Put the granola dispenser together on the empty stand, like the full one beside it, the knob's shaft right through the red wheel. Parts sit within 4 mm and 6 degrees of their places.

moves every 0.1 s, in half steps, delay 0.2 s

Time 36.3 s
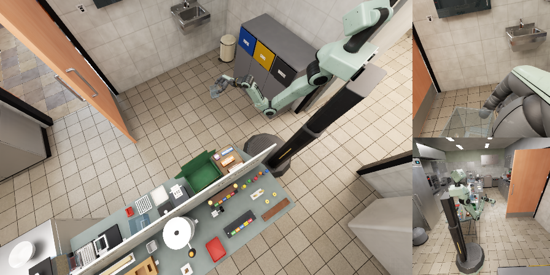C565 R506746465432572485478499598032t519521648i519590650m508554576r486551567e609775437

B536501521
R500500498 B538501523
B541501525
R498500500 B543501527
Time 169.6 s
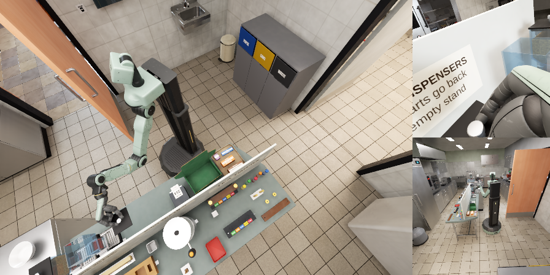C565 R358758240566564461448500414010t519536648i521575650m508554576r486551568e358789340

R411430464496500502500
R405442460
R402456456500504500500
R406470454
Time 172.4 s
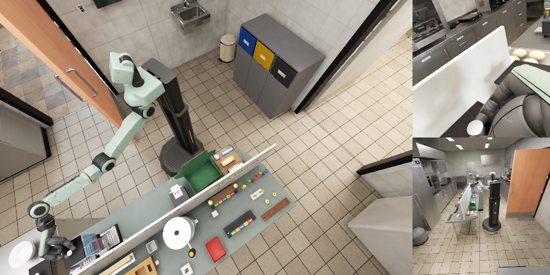C565 R314743206568564465447509415009t521537649i521576650m508554576r486551568e333737320

R500510502
R500508502
hold
R500502500
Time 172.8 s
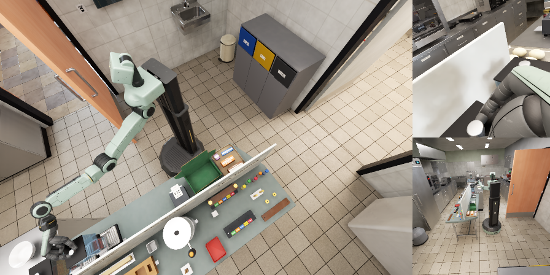C565 R314745206568564465447509415010t520536648i521576650m508554576r486551568e334739321

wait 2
Rt501505499i500495499
Rt500501500i499500500
Rt500499500i500501500
Ri500501500
Rt500499500i500501500
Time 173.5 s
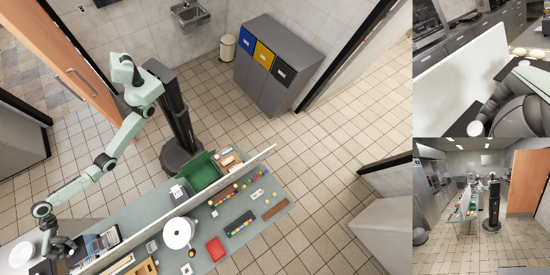C565 R314745206568564464447509415011t520535649i521575650m508554576r486551568e334739321

Rt500499500i500502500
Rt500495500i499507500m500500501r500500501
Rt500491500i498512500m500501504r500498505
Rt500493500i498514500m500498509r500499506
Ri498513500m500498509r500499506
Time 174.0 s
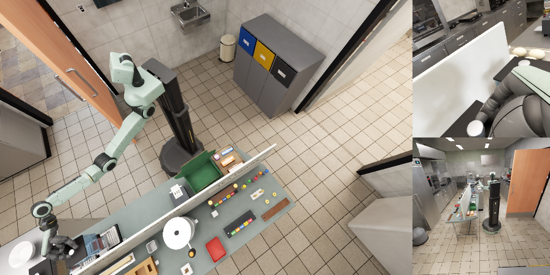C565 R314745206568564464447509415016t520531649i521578650m508554576r486551568e334739321

Ri498510500m500499508r500499507
Rm500500505
Ri498504500r500499504
Rt500503499i500501500
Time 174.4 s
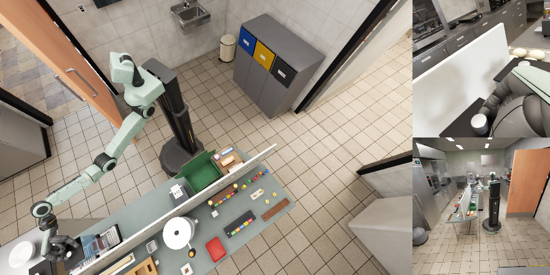C565 R314745206568564464447509415026t520526649i520590649m508552587r486549577e334739321

R498504498t500507499i500495500m500500498r500500499
R498502500t500511498i501491499m500500496r500500496
R492496504
R484486509t500494501i500501501m500500503r500500502
R473474519i499504502m500500503
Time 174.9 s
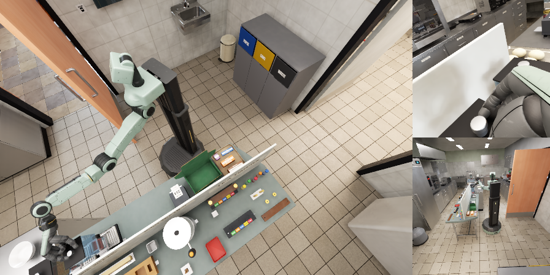C565 R314745206568564464447509415018t520532648i520585649m508552587r486549578e333739321

R467472533i499504501
R462472549m500500502
R458472560
R455474570
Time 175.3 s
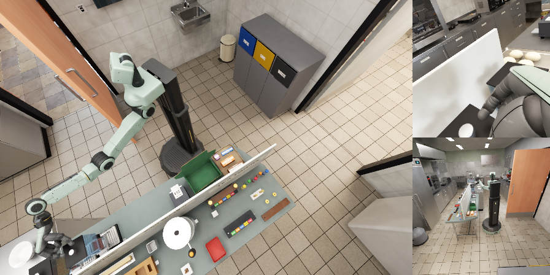C565 R309741210568564465447509416024t520527649i520587650m508552588r486549579e330737322

R455474574
R457474572
R461478565
R470484549
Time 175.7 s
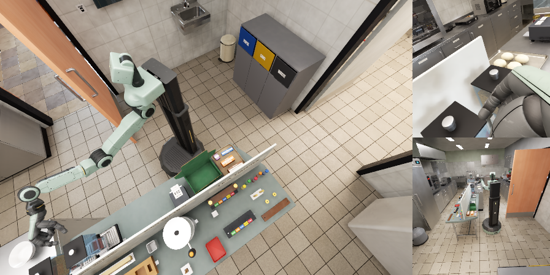C565 R299735224567564464447509416025t520526649i520587650m508552590r486549579e323741329

R483488529
R491494514
R500498504500500500500
hold
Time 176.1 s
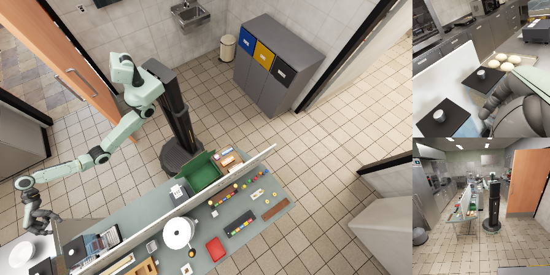C565 R292731235568564464447509416025t520526649i520587650m508552590r486549579e318742334

R500500500
hold
hold
hold
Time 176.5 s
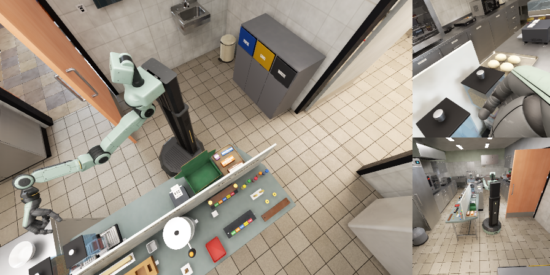C565 R292731236568564464447509416025t520526649i520587650m508552590r486549579e318742334

hold
hold
hold
hold
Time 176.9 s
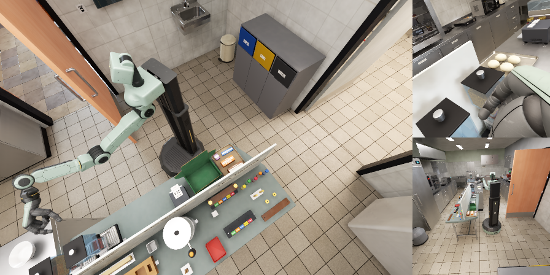C565 R292731236568564464447509416025t520526649i520587650m508552590r486549579e318742334

hold
hold
hold
hold
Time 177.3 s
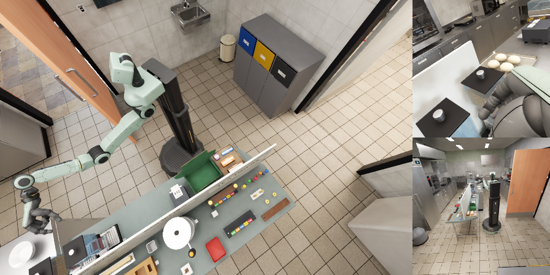C565 R292731236568564464447509416025t520526649i520587650m508552590r486549579e318742334

done
